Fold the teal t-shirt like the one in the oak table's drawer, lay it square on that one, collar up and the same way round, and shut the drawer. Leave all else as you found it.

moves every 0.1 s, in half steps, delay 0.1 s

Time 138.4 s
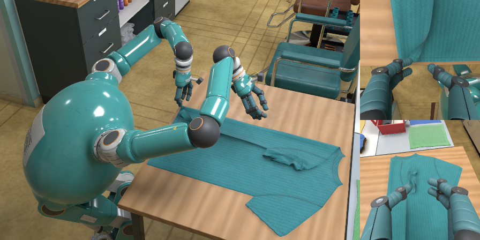C540 R575708515560575472458500409031t500475645i512524647m488523647e522686462 L507745578500600500458500409031t500524645i512477646m488476646e485698647

B500492511
B500493510
B500493509
B500494508
B500495508
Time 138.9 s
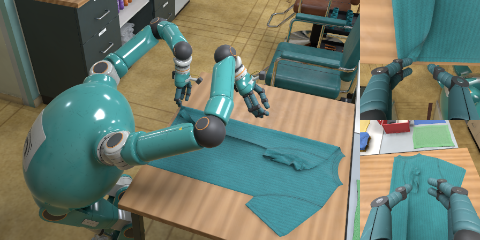C540 R577708517561575474461500408031t500475645i512524647m488523647e526686462 L506745577500600500461500408031t500524645i512477646m488476646e481698646

B500496507
B500496505
B500497503
hold
B500500501
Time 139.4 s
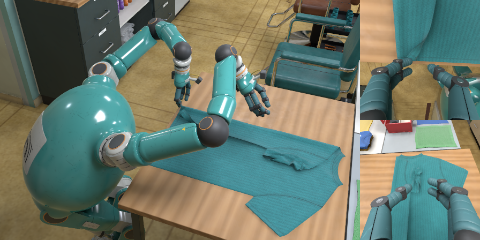C540 R578708518562575475463500407031t500475645i512524647m488523647e528686462 L506745577500600500463500407031t500524645i512477646m488476646e480698645

R500500502
hold
hold
hold
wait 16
R504514479501500506500t500502500i500498500m500499500 L494504481m500499500
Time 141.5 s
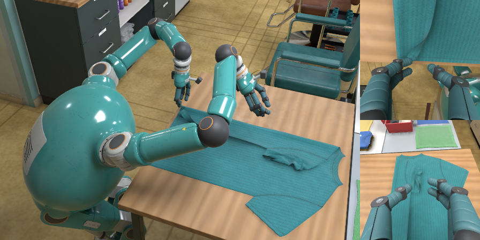C540 R578708519562575476463500407031t500475645i512524647m488523647e528686463 L506745577500600500463500407031t500524645i512477646m488476646e480698645

R507528456505500511500t500505499i500496499m500496499 L488508462t500493498i500505499m500504499
R507538439507500515500t500501500i500499500m500499500 L483510451t500498500i500502500m500502500
R506540435505500515500 L482512447t500494498i500505499m500505499
R508542433506500517500 L480512445t500486495i500511497m500511497
R509544430508498519500 L479512441500498500500t500499500i500501500m500501500
